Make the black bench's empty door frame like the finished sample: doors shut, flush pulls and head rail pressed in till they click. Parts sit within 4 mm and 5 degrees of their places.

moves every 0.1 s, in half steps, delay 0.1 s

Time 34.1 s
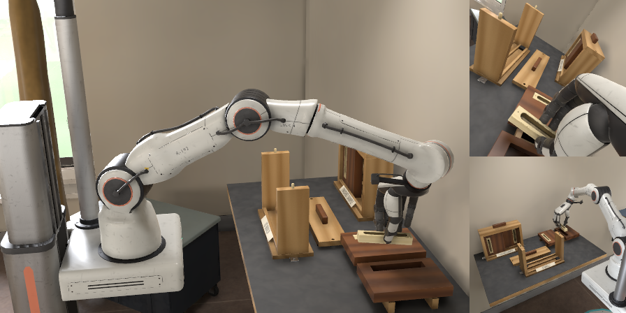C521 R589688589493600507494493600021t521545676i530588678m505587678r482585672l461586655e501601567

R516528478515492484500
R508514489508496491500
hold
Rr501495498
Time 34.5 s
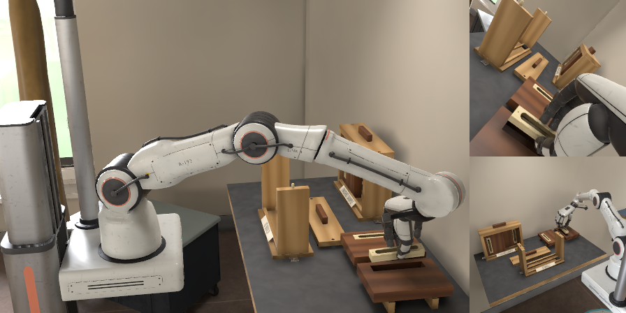C521 R594695584504598520484481597021t521545676i530588678m505587678r482585672l461586655e504610562

hold
hold
hold
hold
R498498502
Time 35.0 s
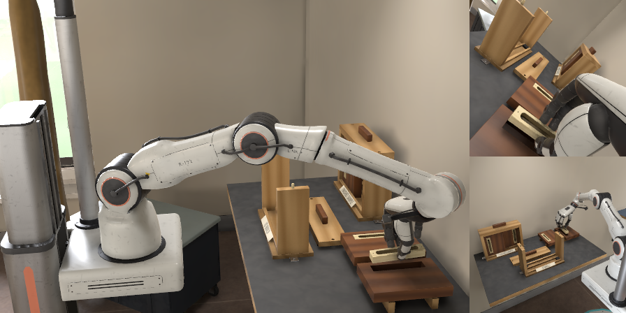C521 R594695584504598520484481597021t521545676i530588678m505587678r482585672l461586655e504610562

hold
R498498502
hold
hold
R500506498502498498500
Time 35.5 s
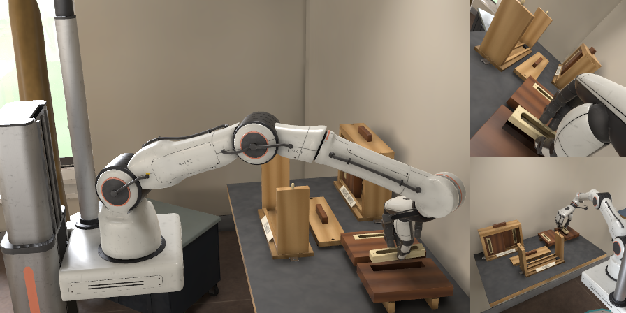C521 R594695584504598519484481597021t521545676i530588678m505587678r482585672l461586655e504610562

R502512498
R503516496502500498500
R503514496502500498500
R500514498
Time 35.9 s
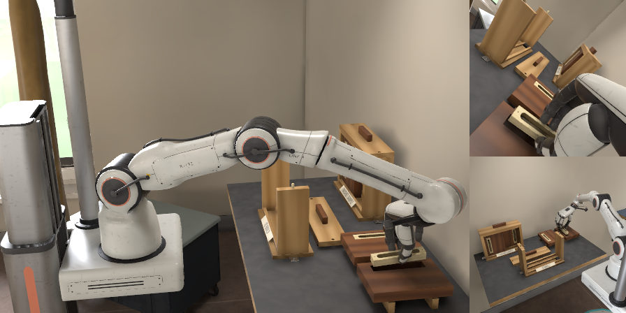C521 R595698583505598521483480597021t521545676i530588678m505587678r482585672l461586655e505613561

R500512500
R494506497
R491504492
R494502497494498501500
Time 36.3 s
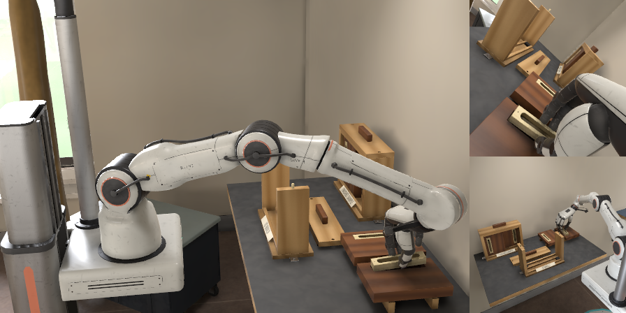C521 R595700583505598521483480596021t521545676i530588678m505587678r482585672l461586655e506615561

R499508506485498506500
R500510512481498507500
R500508510483500507500
R501504508485500506500
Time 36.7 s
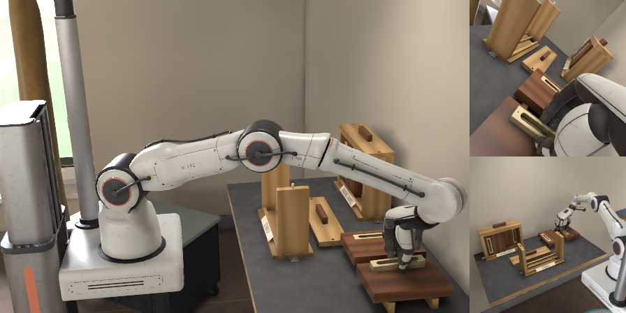C521 R594702583501599511482489598021t521545676i530588678m505587678r482585672l461586655e507615563

R501504506485500504500
hold
R500500502498500500500
hold
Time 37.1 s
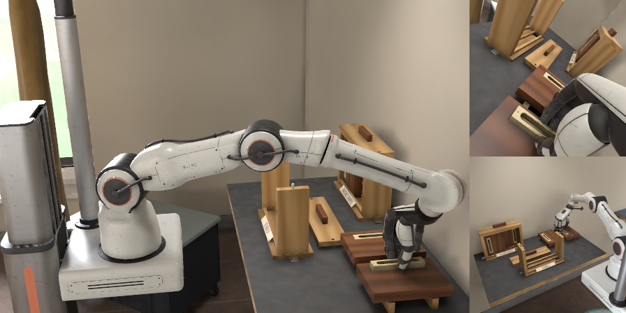C521 R595703584498600503483497598021t521545676i530588678m505587678r482585672l461586655e507616566

hold
Rt498523492i499485495m501494497r500496498
R498498500t499508498i500495499m500498499r500499499
Rt500499500i500501500m500501500r500501500
R498496500t500499500i500501500m500501500r500501500l500502500
Rt500499500i500502500m500502500r500502500l500503500
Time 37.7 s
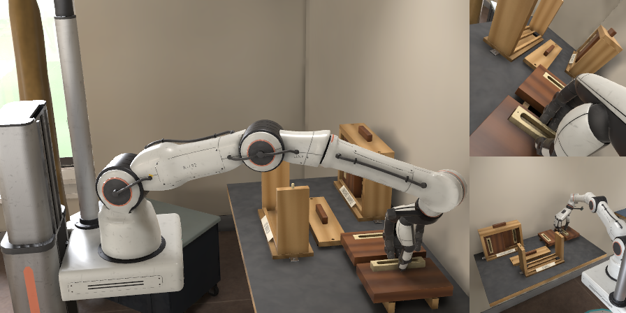C521 R595703584498600503483497598023t521544676i530589678m505588678r482586672l461586655e508616566

R498492500t500498500i500502500m500502500r500503500l500503500
R498480500t500495500i500505500m500506500r500507500l500507500
R498470498498500500500t500490500i500509500m500510500r500512500l501512500
R496478487488504498500l500512500
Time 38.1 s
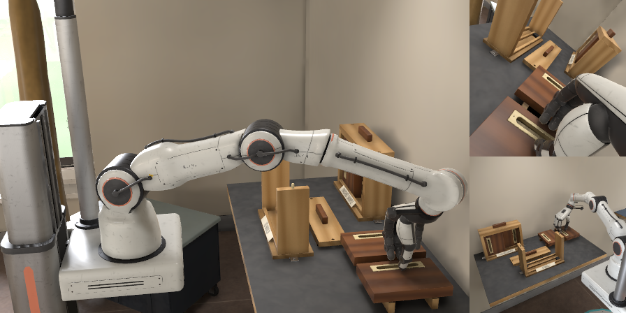C521 R595701584498600503483496598030t521541676i530592678m506592678r482590672l461590655e507615566

R496492475479508495500l500509500
R495498469473510492500t500499501
R495500471473508492500
R497510483485504495500r500501501
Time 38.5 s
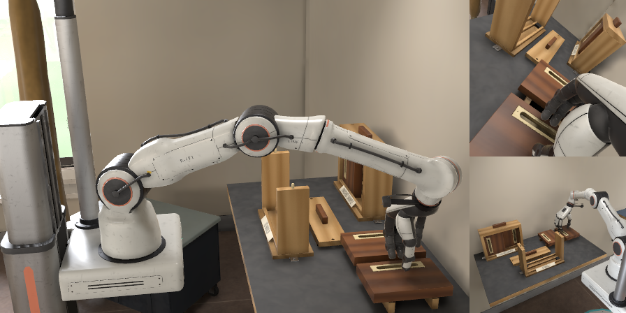C521 R595699578501599490488510599046t521533676i530600678m506600678r482600672l461604655e504606568

R499524496494502499500
R498530498
R498526502
R496526497i500501500
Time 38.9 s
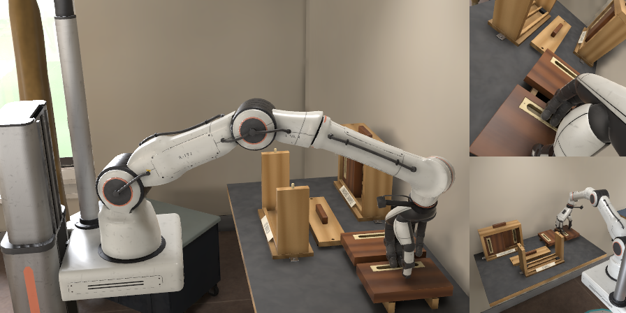C521 R595703576502598482491518598045t521533677i530599678m506599677r482601673l461604655e503604569

R498532498m500503501
R497532495i500504500m500504502
Ri500506501m500506503
Ri499507501
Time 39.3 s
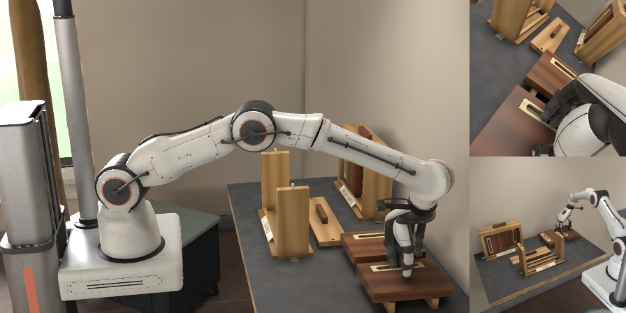C521 R595704577503599485491515598042t521533677i530596677m506596676r482601673l461604655e504605568

R497528495i499508502m500507504
R497526495m500508504
R497510495i499509502
R496490497m500509504
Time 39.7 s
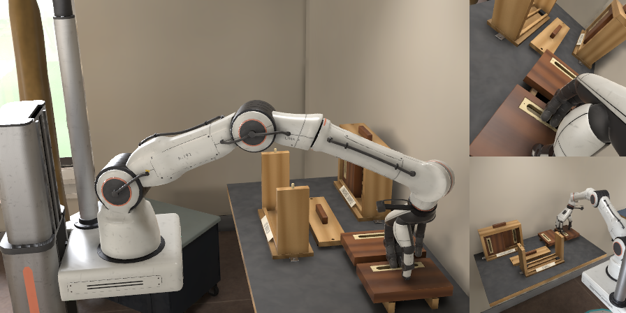C521 R595704576504599485490515598043t521533677i530597677m506597676r482601673l461604655e504605568

R498468500i500508501
R498448502
R498432502i501497499m500498499
R498432500i500494499m500495498
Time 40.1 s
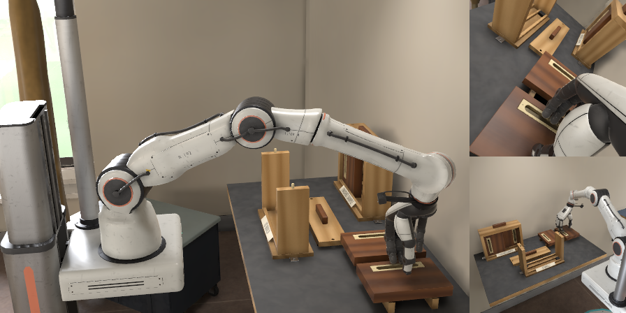C521 R595698576503598483490517598052t521533677i529606679m506606680r482601673l461604655e502602569

R498460500m500495498
R498486500i500498500
hold
hold
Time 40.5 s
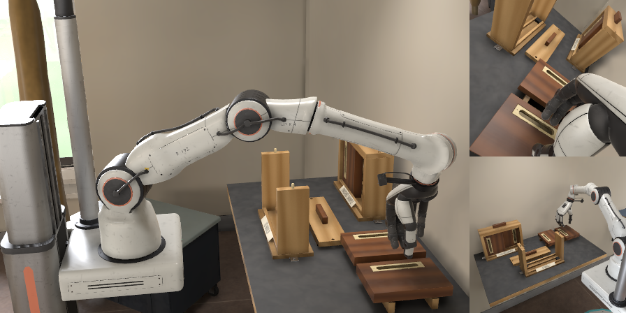C521 R595689576503598482490518598046t521533677i530600678m506601678r482601673l461604655e501599569

hold
Rt500490501i500514499m500505500r500501500
Rt497462500i500540495m500524499r500515500l499506500
Rt499438489i500561484m499553490r500538496l497527496
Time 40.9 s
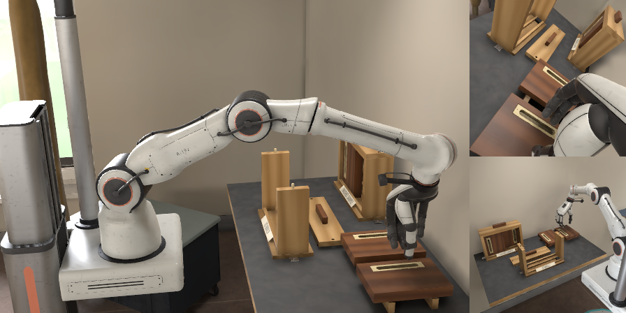C521 R595689576503598482490518598051t521530677i530604678m506602678r482601673l461604655e501599569

Rt501432473i500560475m500568476r500568479l495548485
Rt501456475m500554474r500561474l493556471
Rt499480484i500519485l498541471
Rt502491491i500508493m500510492r500513491l502520481
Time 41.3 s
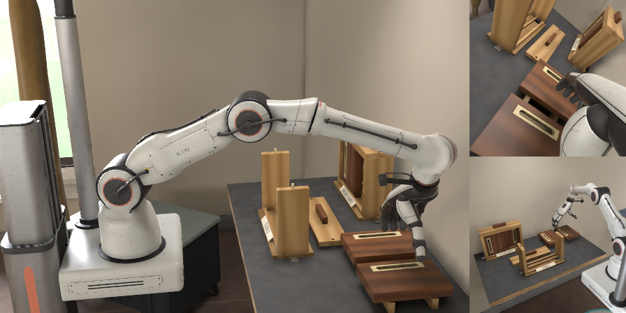C521 R595689576503598482490518598136t520453656i530678653m505680653r482676651l454664633e501600569

Rt501497496i500505496r500507494l502510488
R498500500502500500500t501501500i500498503m500497504r500499502l503497503
R497510493510500502500t500508505i500492509m500491510r500491509l503491510
R498520488515500505500t500510510i500488512m500488512r500488512
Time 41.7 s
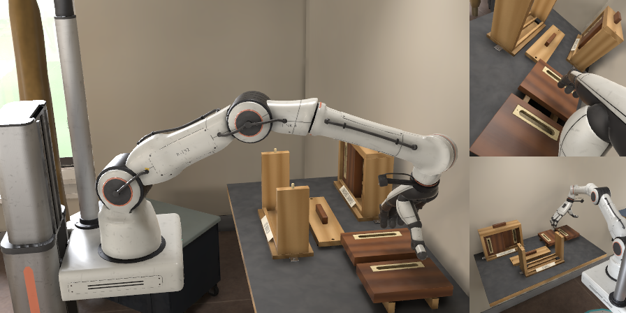C521 R595689576502599484490516598136t521449650i530682650m505682652r482682647l458674622e501600569

R498524486517500505500t500512511i500487512m500487512r500488511l502491509
R498520489517500505500t500509508i500487511m500487511r500489510l501491508
R497514491514500502500t500511507i500487510m500487510r500488509l500490508
R499510492510500502500i500487509m500488508r500488509l500491508
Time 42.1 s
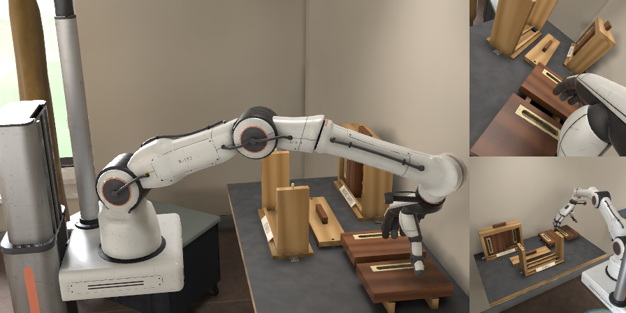C521 R594694574499600496490504599136t521463663i530666666m506665668r482666662l460661635e504608564

R499506496506500501500t500505503i500494504m500494504r500495504l500493505
Rt500503501i500495503m500496502r500496503l500497503
Rt500503501r500498501l500499501
Rt500506503i500498501
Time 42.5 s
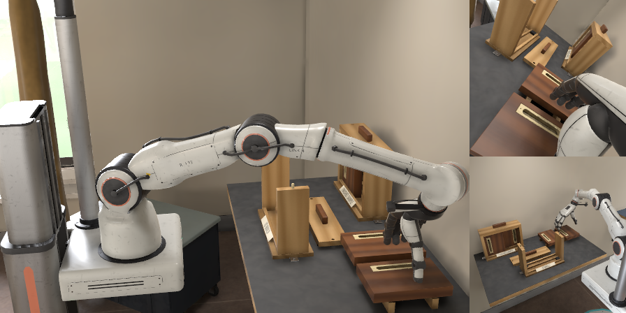C521 R594695573498600500489500599136t521472668i530656673m506656674r482657669l460654641e505611562

Rt500503502
Rt500504502
R498506500i500499501m500499501
R498526498498500498500t501500500i500501500m500500501
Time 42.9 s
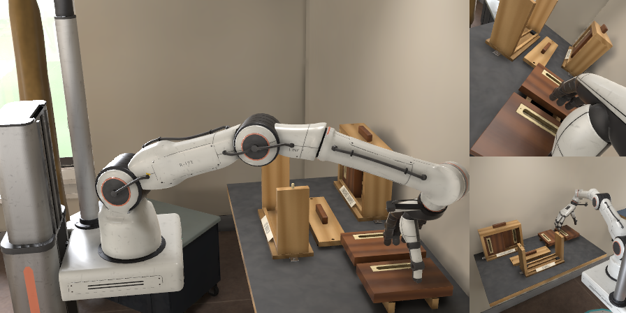C521 R594695573498600500490500599136t521477671i530654673m506655674r482656669l460653642e505611562

R497546495498498498500t501502501i500499500m500499500
R496552497t500501501i500500499m500500499
R498548500
R500536500i500501500m500501500
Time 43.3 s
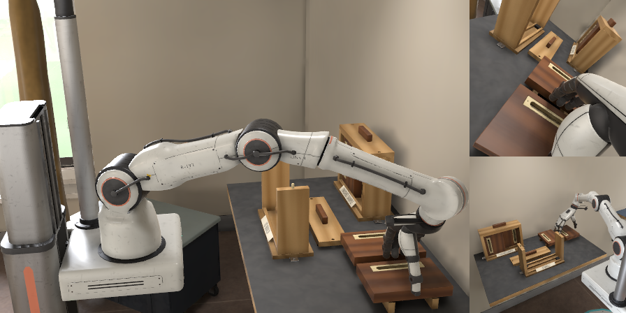C521 R594706573499600499489501599136t521479672i530654673m506654674r482656669l460653642e506614562

R498524500
R498510500
hold
hold
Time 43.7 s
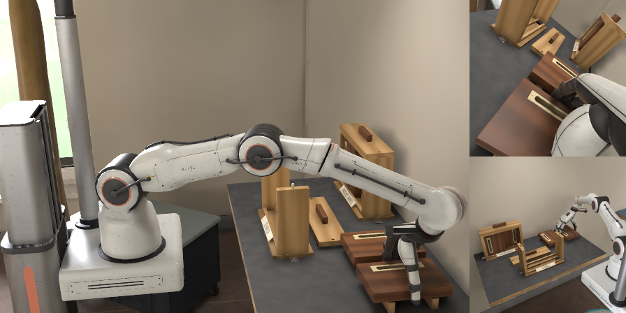C521 R594710573499600499489501599136t521479672i530655673m506655675r482656669l460653642e507617562

Rt502511503i500493503m500492503r500494503
Rt503522506i500483505m500483502r500483504
Rt503520505i501483505m500483502r500483504
Rt502514503i501483504m500483501r500488502
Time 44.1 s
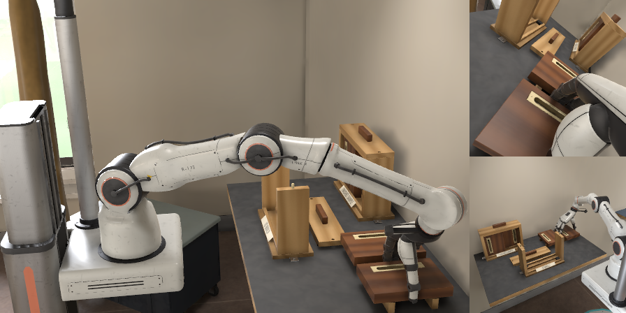C521 R594710573499600499489501599136t523488675i530647676m506646677r482645673l460653642e507617562

Rt501517504i501483504m500483501r500485502
Rt501524505i501483503m500483500r500483502
Rt501533506i501484503m500483500r500483502
Rm500483500r500484501
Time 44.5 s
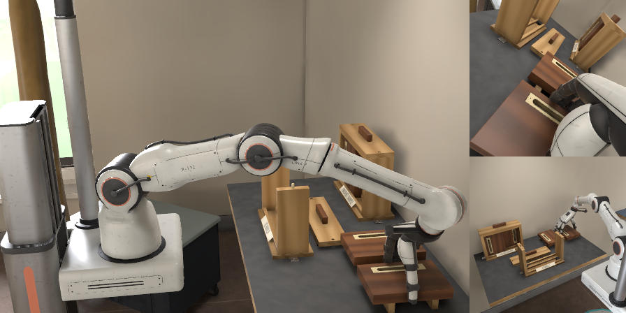C521 R594710573499600499489500599136t527482674i530640678m505639678r482638674l460653642e507617562

Ri501486502
Rt499537506
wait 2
R498498500
R498496500
R498490500
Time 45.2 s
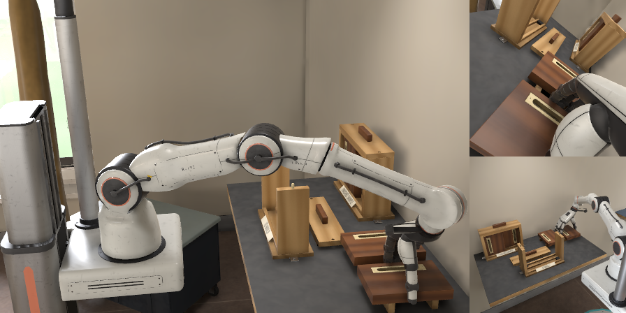C521 R595710573499600499488501599136t529481674i530639678m505638678r481637674l460653642e507617562

R498482500
R498468500
R498456500
R498438500
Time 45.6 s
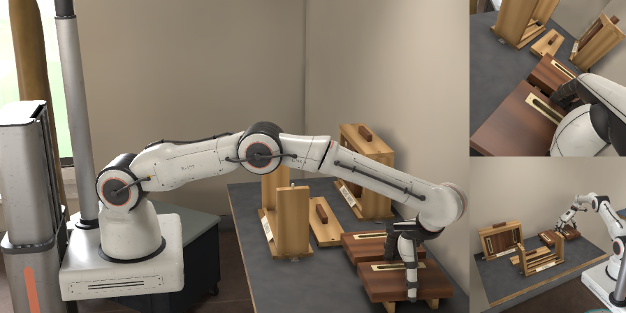C521 R594707573499600499489501599136t530481674i530639678m505638678r481636674l460653642e506615562

R497428504498500500500
R492416511494496501500
R482410523489490504500
R471408540481480507500
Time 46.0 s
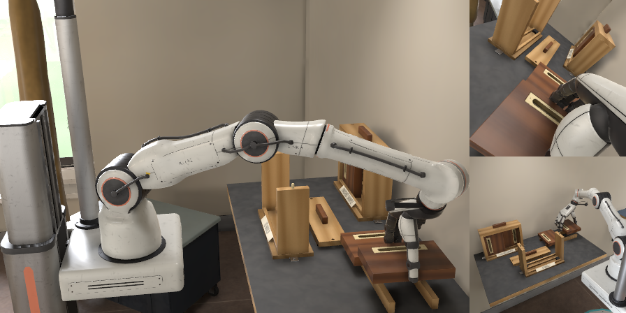C521 R594693573500600497487503599136t530481674i530639678m505638678r481636674l460653642e504608563

R458408558470472507500
R444416572460466508500
R432418582452460507500
R430418584449456504500
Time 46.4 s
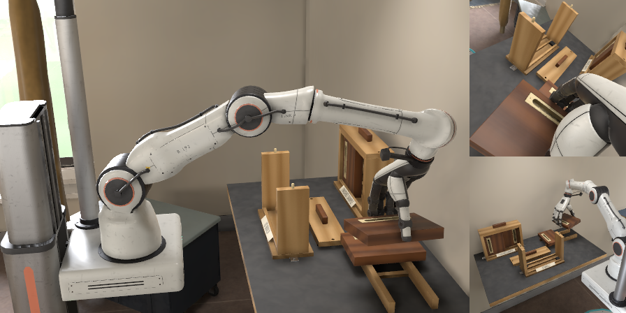C521 R586674583499597477468522592136t530481674i530639678m505638678r481636674l460653642e499595575

R428416582449456504500
R426412581449456502500
R427412577450456498500
R425414575452456496500
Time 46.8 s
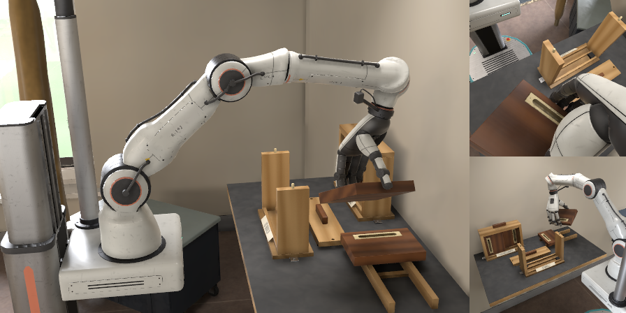C521 R571656599512582444441552562136t530481674i530640678m505638678r481636674l460653642e486580594

R425420573450456496500
R423424573448454494500
R421430572447452491500
R422438570445452489500
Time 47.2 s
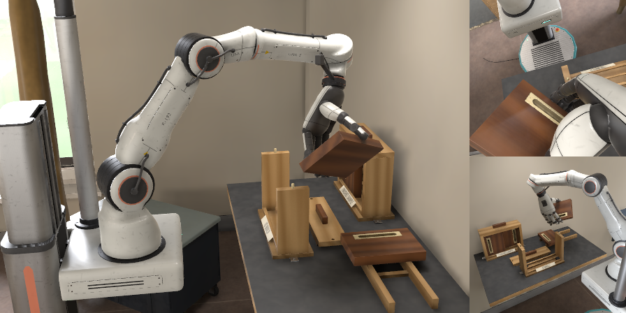C521 R557638614540556427431570516136t530481674i530640678m505638678r481636674l460653642e469570607

R424450567445452489500
R429466564443452489500
R432480560441452488500
R437496555443454491500
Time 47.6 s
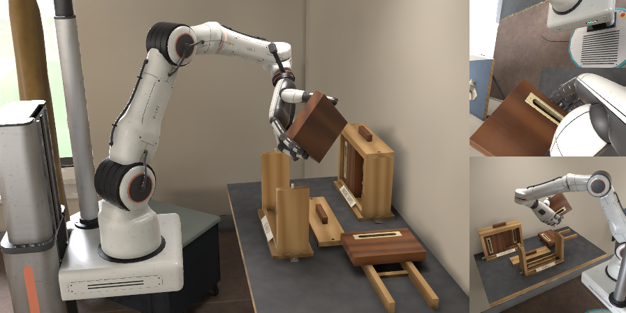C521 R543625629571521433442571461136t530481674i530640678m505638678r481636674l460653642e452565613

R439510553443454491500
R439526551439452490500
R444540546440454492500
R451556541442456495500
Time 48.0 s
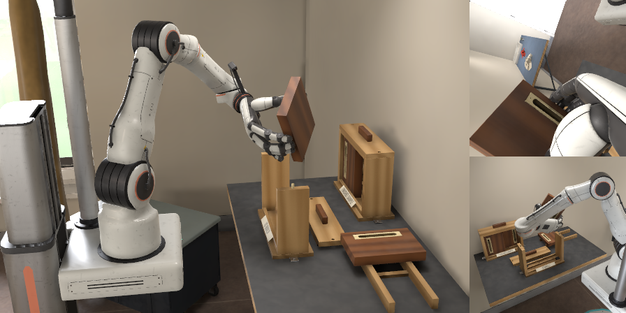C521 R530626642592491462470547417136t530481674i530640678m505638678r481636674l460653642e444565619

R455568537446460495500
R469580531456466495500
R480592525466474497500
R493606517476482500500
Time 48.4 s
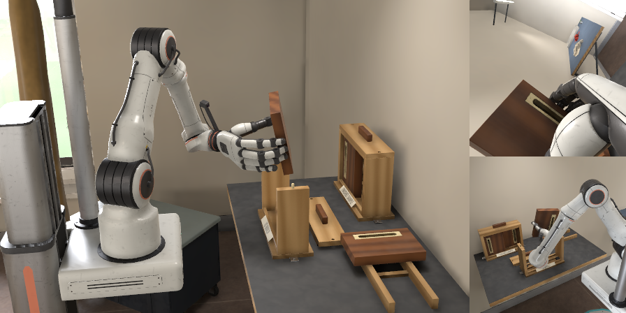C521 R521640653598478498500509400136t530481674i530639678m505638678r481636674l460653642e441571631

R507612509486490502500
R516612503
R518610499
R517596497
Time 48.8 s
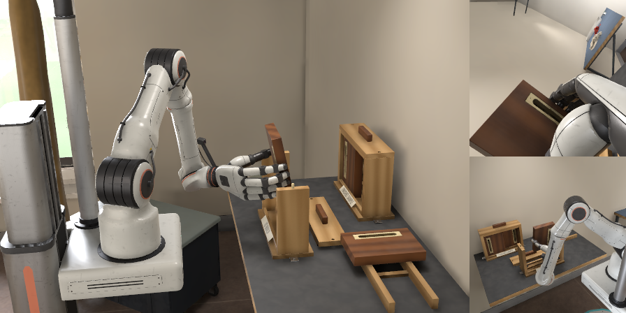C521 R522665657597478510509496401136t529481674i530639678m505638678r481636674l460653642e446589648

R513576496
R507550495
R505530497
R502512498
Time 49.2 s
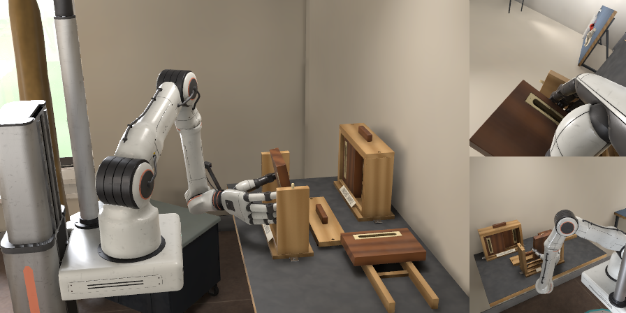C521 R525683656597477510509497400136t529481674i530639678m505638678r481636674l460653642e451604656

hold
hold
hold
hold
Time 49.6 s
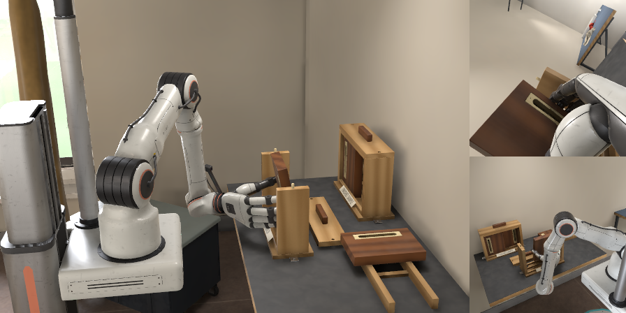C521 R525685656597479510509496401136t529481674i530639678m505638678r481636674l460653642e452605657

hold
R501496496
hold
hold
hold
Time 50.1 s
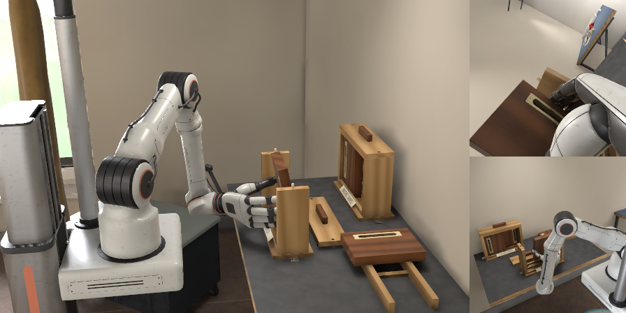C521 R525685656597479510509496401136t529481674i530639678m505638678r481636674l460653642e452605656

R498518498
R500534498498500500500
R500532498
R498518498
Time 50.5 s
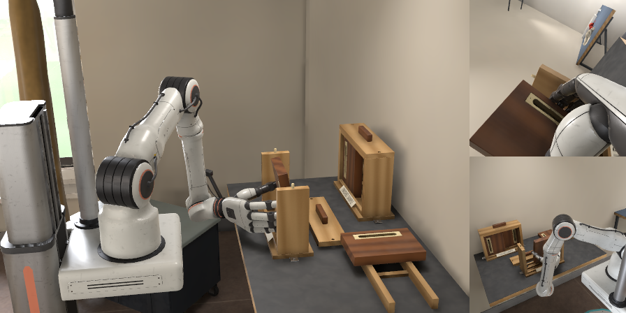C521 R526690656597479510509495401136t529481674i530639678m505638678r481636674l460653642e452609658

R492506497
R488498496501498504500
R498496498500498512500
R514498500499500520500
